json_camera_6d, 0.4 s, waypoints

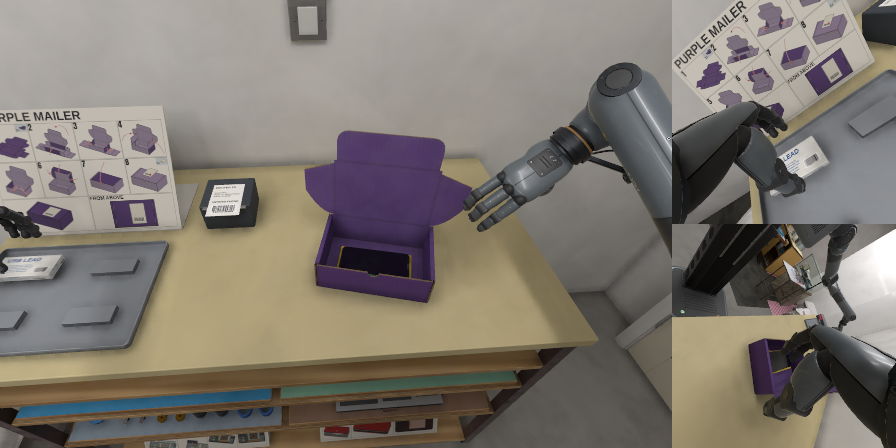R 293 -23 604, -21 47 86, -84 36 -40, 75, tips 16 1 123, 28 92 125, 6 93 125, -17 92 121. L -647 49 669, 7 72 69, 6 69 -72, 76, tips 17 0 123, 28 -93 125, 6 -93 124, -17 -94 121. Base. Camera 1443, 0 -71 -70
{"right": {"position": [0.293, -0.023, 0.604], "rotation": [0.498, 0.807, -0.318, -0.842, 0.362, -0.400], "gripper": 0.075, "thumb": [0.016, 0.001, 0.123], "index": [0.028, 0.092, 0.125], "middle": [0.006, 0.093, 0.125], "ring": [-0.017, 0.092, 0.121]}, "left": {"position": [-0.647, 0.049, 0.669], "rotation": [0.996, -0.088, -0.002, 0.059, 0.689, -0.722], "gripper": 0.076, "thumb": [0.017, 0.000, 0.123], "index": [0.028, -0.093, 0.125], "middle": [0.006, -0.093, 0.124], "ring": [-0.017, -0.094, 0.121]}, "base": [0.000, 0.000, 0.000]}

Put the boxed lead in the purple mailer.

{"right": {"position": [0.294, -0.022, 0.604], "rotation": [0.498, 0.807, -0.318, -0.842, 0.361, -0.401], "gripper": 0.074, "thumb": [0.017, 0.002, 0.123], "index": [0.028, 0.092, 0.125], "middle": [0.006, 0.092, 0.125], "ring": [-0.016, 0.092, 0.121]}, "left": {"position": [-0.663, 0.056, 0.681], "rotation": [0.997, -0.083, 0.004, 0.061, 0.690, -0.721], "gripper": 0.077, "thumb": [0.017, 0.000, 0.123], "index": [0.028, -0.093, 0.125], "middle": [0.006, -0.093, 0.124], "ring": [-0.017, -0.093, 0.121]}, "base": [0.000, 0.000, 0.000]}
